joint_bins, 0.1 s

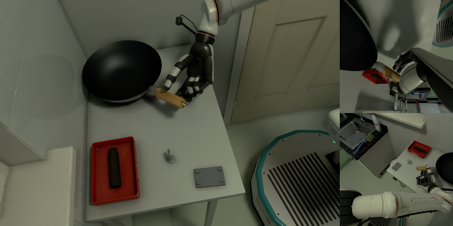R joints 53 40 90 32 82 50, 624 -342 909, 85 52 -7, -19 17 -97, 48, tips 21 32 176, 33 101 178, 9 101 177, -14 58 90, -30 55 83. Torso joints 465. Base. Camera 753 179 1611, -12 -53 -84, -94 33 -8

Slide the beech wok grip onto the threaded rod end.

132 127 129 125 130 126 94 128 127 128 128 128 128 128 129 128 128 128 129 128 128 128 128 128 128 128
